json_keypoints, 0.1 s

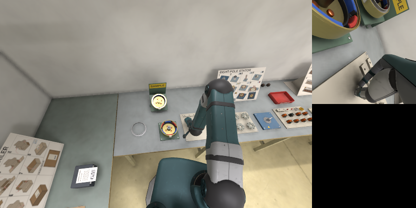R 508 32 823, 19 -32 -93, 86 51 0, 0, tips 15 37 125, 16 56 126, 7 44 73. Base. Head 14 55. Camera 10 191 1758, 56 14 -82, 24 -97 0
{"arm": {"points": [485.4, 69.9, 934.8, 499.8, 26.8, 823.3, 517.0, 37.1, 823.4], "thumb": [15.2, 36.7, 124.6], "index": [16.0, 55.9, 125.6], "middle": [6.6, 43.8, 72.8]}, "base": [0.0, 0.0, 0.000], "head": [0.244, 0.959]}

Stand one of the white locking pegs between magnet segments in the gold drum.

{"arm": {"points": [472.8, 77.3, 927.3, 499.6, 26.4, 821.5, 515.5, 38.6, 821.5], "thumb": [15.3, 37.2, 124.3], "index": [16.0, 55.4, 125.5], "middle": [6.6, 43.9, 72.1]}}
